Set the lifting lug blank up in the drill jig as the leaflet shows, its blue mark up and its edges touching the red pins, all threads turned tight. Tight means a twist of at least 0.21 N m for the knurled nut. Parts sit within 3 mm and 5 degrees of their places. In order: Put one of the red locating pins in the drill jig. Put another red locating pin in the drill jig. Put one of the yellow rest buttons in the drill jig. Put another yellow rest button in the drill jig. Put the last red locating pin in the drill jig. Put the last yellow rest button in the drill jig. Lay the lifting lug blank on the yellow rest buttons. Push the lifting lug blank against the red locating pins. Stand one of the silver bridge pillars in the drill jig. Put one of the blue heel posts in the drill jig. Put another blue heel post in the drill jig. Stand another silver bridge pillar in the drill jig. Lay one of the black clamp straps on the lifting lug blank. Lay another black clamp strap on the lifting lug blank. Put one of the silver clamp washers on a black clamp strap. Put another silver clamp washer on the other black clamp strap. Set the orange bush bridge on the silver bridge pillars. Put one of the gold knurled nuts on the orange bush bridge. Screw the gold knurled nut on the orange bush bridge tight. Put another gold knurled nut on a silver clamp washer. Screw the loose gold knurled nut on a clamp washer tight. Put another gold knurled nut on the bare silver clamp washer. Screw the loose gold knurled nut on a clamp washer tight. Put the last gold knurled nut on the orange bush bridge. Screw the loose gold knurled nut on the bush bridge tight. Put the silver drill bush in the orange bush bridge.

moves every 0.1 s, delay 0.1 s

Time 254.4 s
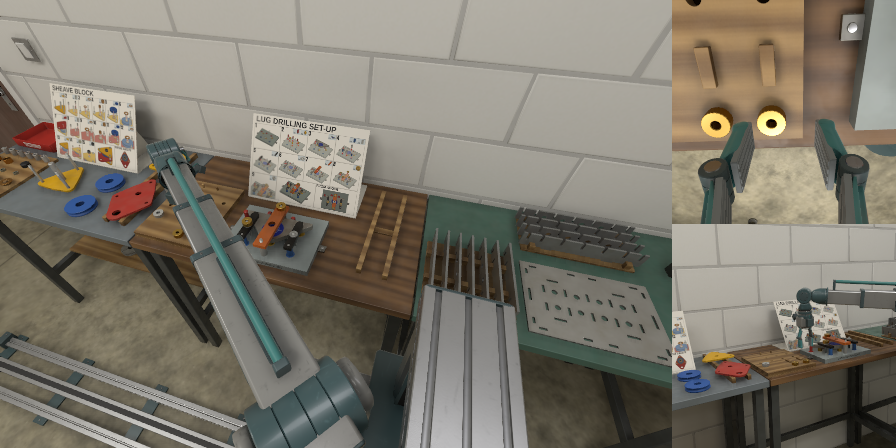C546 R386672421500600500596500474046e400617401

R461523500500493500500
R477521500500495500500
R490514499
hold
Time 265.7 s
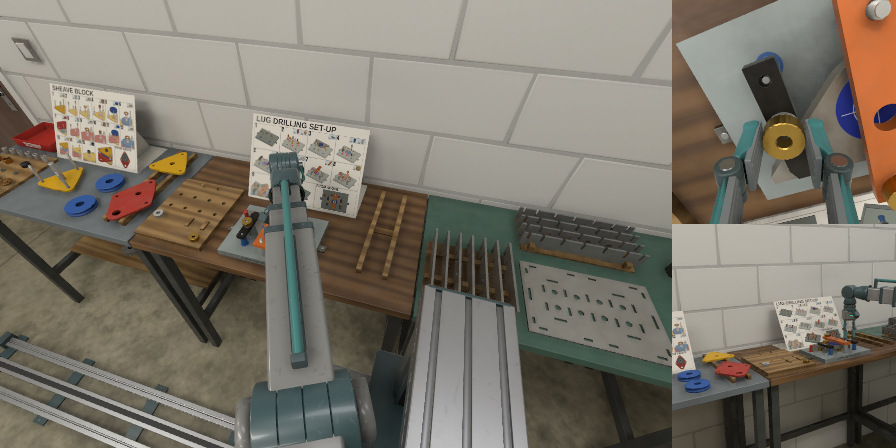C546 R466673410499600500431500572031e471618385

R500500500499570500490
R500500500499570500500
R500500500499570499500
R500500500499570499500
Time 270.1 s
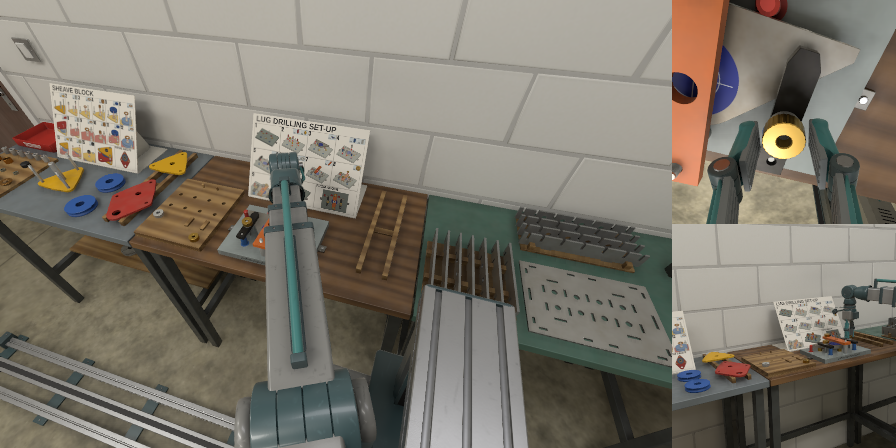C546 R466673410499600499597501525037e471618385

R500500500501431500500
R500500500501431500500
R500500500500430500500
R500500500500430500500
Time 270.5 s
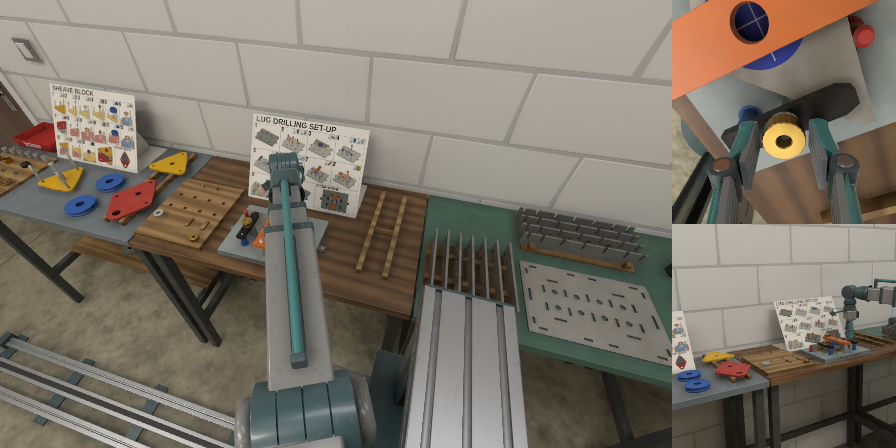C546 R466673410500600500547500589037e470618385

R500500500500430500500
R500500500500431501500
R500500500500431501500
R500500500501430501500
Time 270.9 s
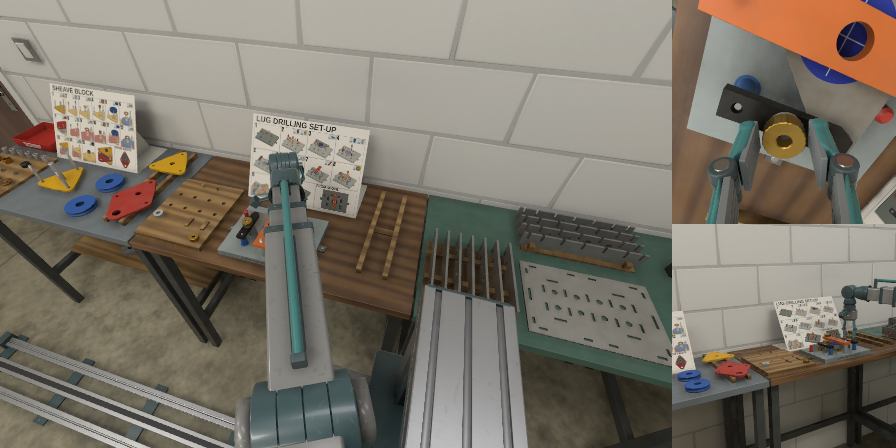C546 R466673410500600500475500597037e470618385

R500500500501430500500
R500500500501430500500
R500500500500438500486
R500500500500477500500
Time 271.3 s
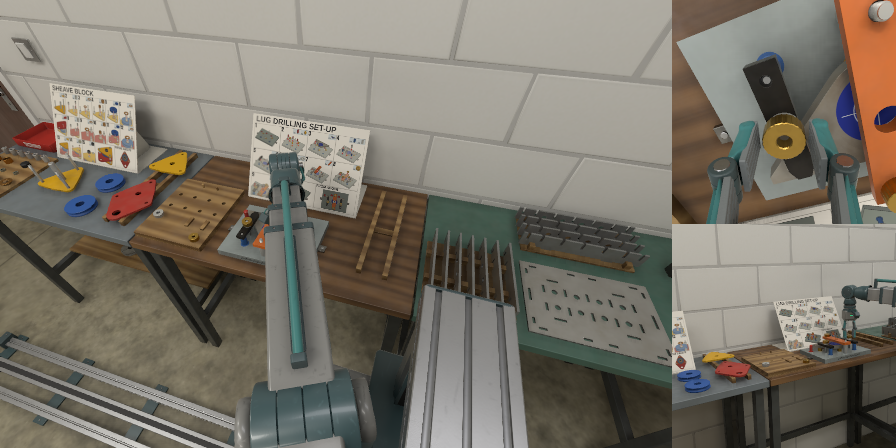C546 R466673410499600500407500537037e470618385

R500500500500521500500
R500500500500554500500
R500500500500566500500
R500500500500569500500
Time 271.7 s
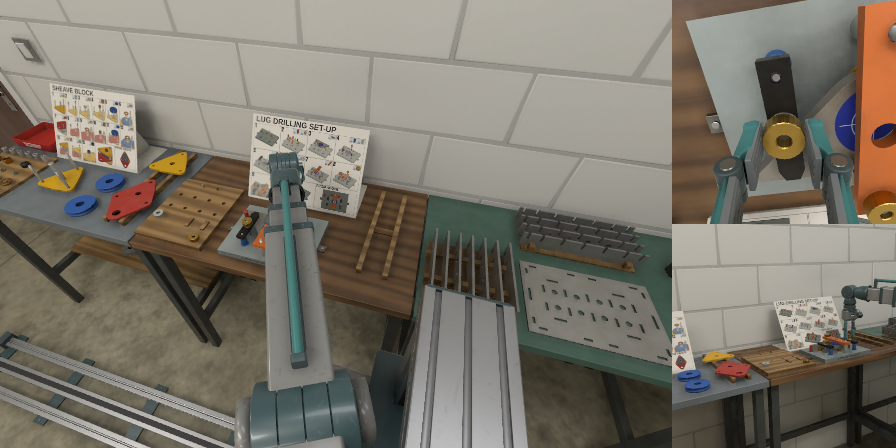C546 R466673410499600500412500548031e471618385

R500500500499570500490
R500500500499570500500
R500500500499570500500
R500500500499570499500
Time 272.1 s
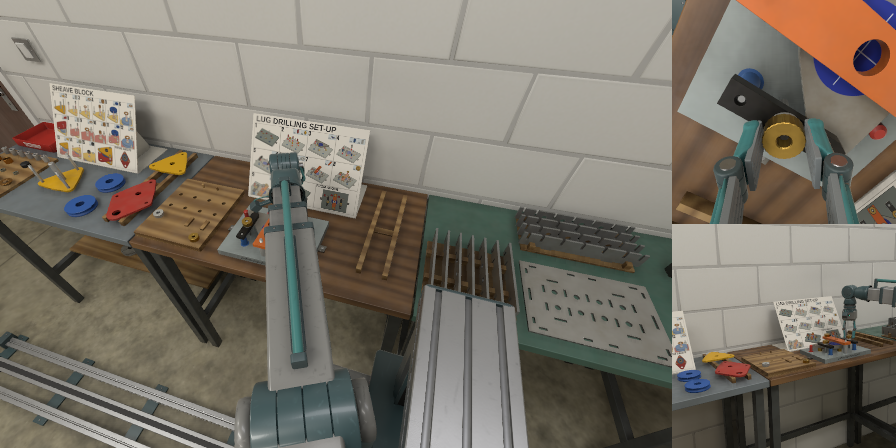C546 R466673410499600500487500599031e471618385

R500500500499570499500
R500500500499569500500
R500500500499569500500
R500500500499570500500
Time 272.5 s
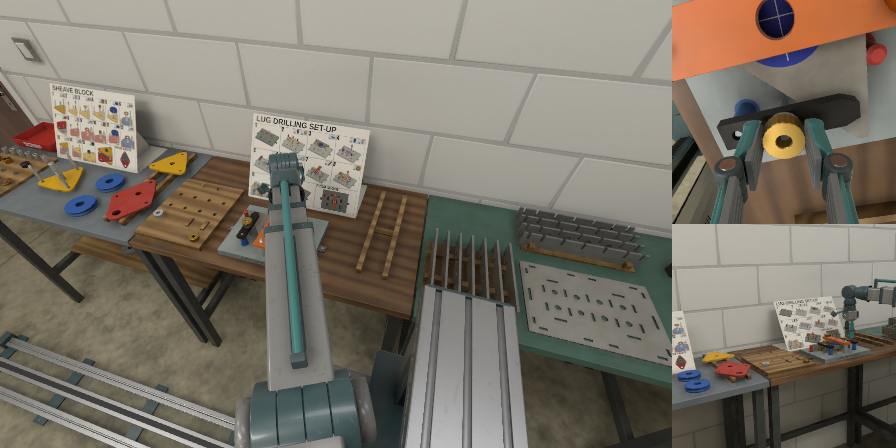C546 R466673410500600500564500577031e471618385

R500500500499570500500
R500500500499570500500
R500500500500570500500
R500500500500570500500
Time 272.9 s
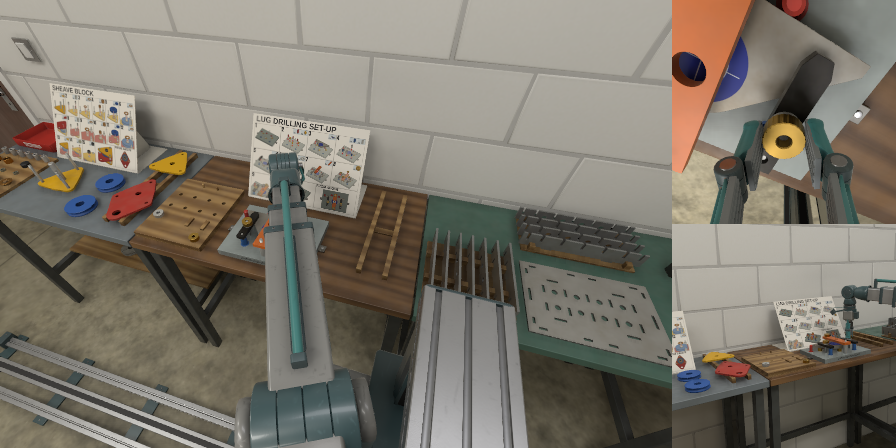C546 R466673410500600500600500503031e470618385

R500500500500570500500
R500500500500569500500
R500500500500569500500
R500500500499570500500
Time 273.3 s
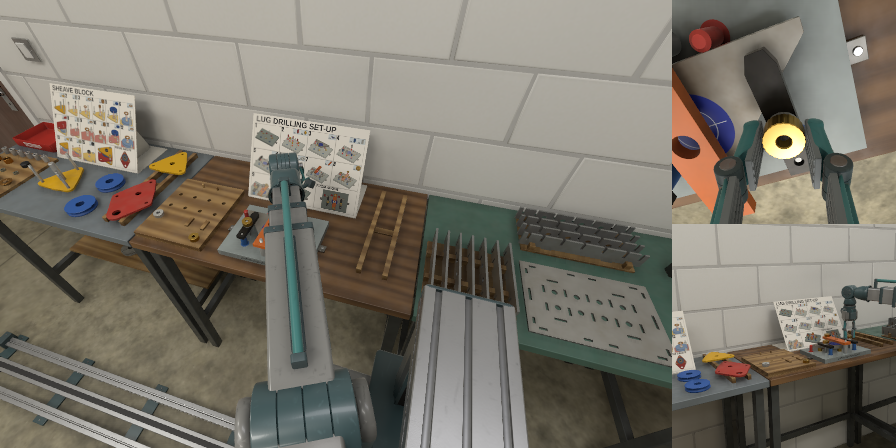C546 R466673410500600500577500436031e470618385

R500500500499570500500
R500500500499570500500
R500500500499570500500
R500500500499570500500
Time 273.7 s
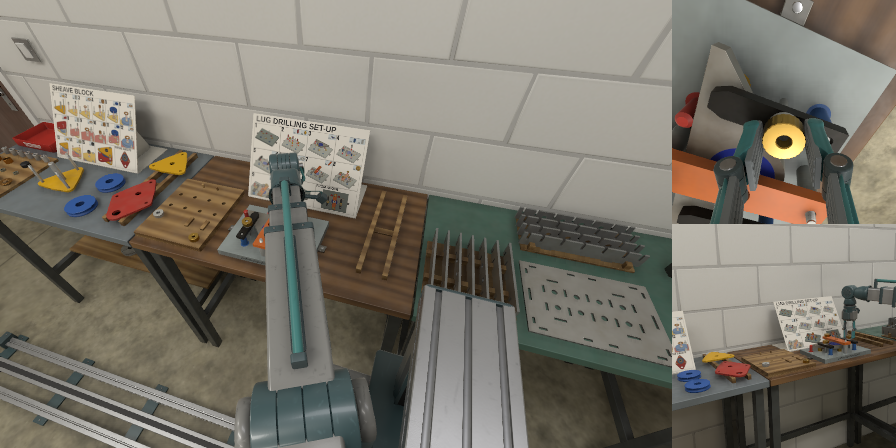C546 R466673410499600500504500400031e471618385

R500500500499570499500
R500500500499569499500
R500500500499566500500
R500500500500546500500
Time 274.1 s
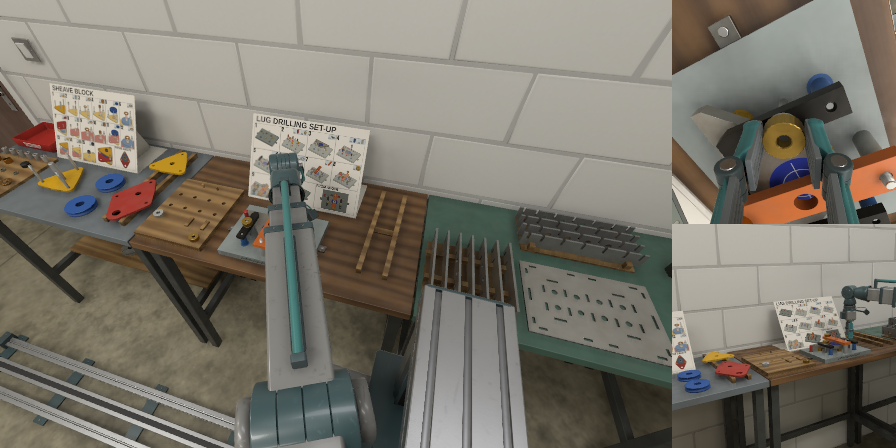C546 R466673410500600500428499430031e470618385

R500500500500524500500
R500500500500508500500
hold
hold
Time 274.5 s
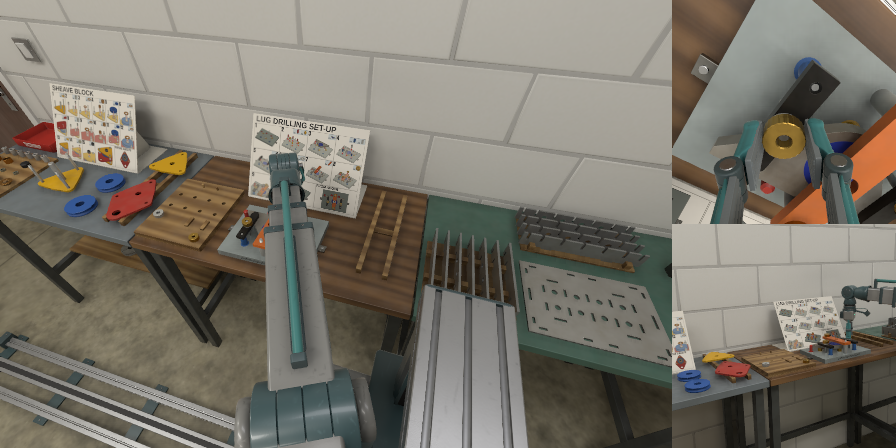C546 R466673410499600500407499464031e470618385

R500500500500477500510
R500500500500454500506
R500500500500436500500
R500500500500432500500
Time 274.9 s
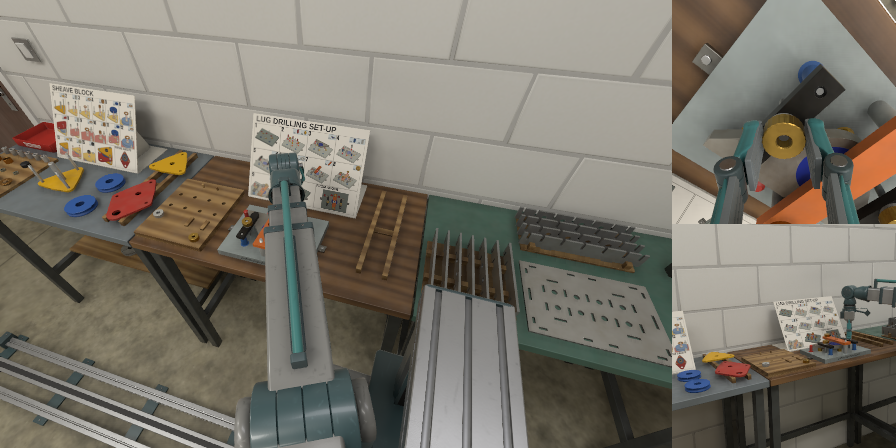C546 R466673410500600500417499445033e470618385

R500500500500431501500
R500500500500430501500
R500500500500430501500
R500500500501430500500
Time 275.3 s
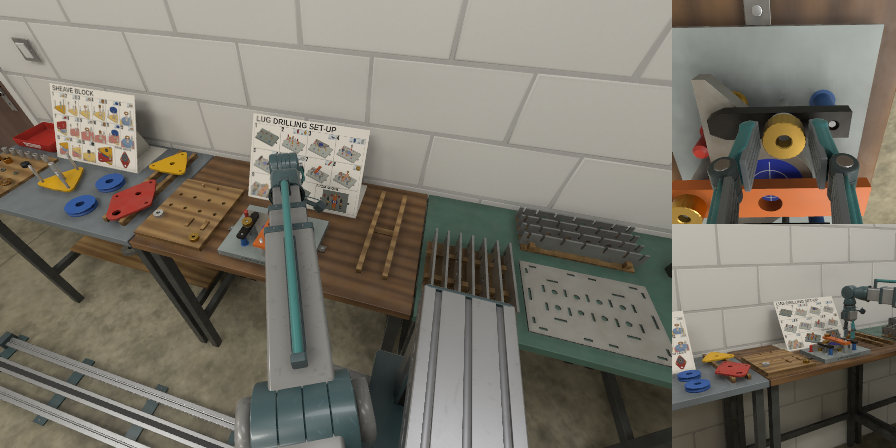C546 R466673410499600499484499401037e471618386

R500500500501431500500
R500499500501430500500
R500499500500430500500
R500500500500430500500
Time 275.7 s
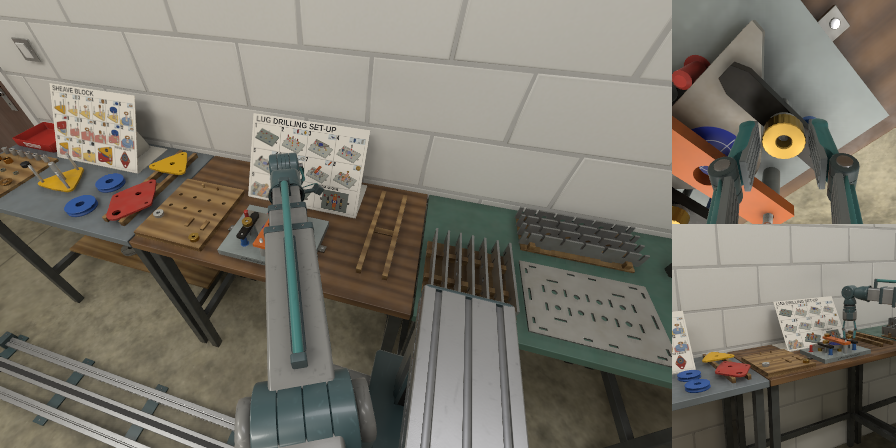C546 R466673410500600500562500422037e470618385

R500500500500431500500
R500500500500431501500
R500500500500431501500
R500500500500430500500
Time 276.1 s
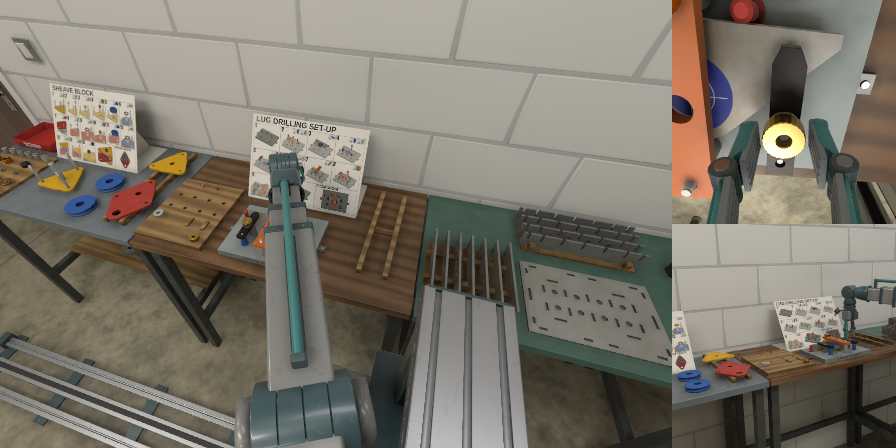C546 R466673410500600500600500494037e470618385

R500500500501430500500
R500500500501430500500
R500500500501430500500
R500500500500431500500
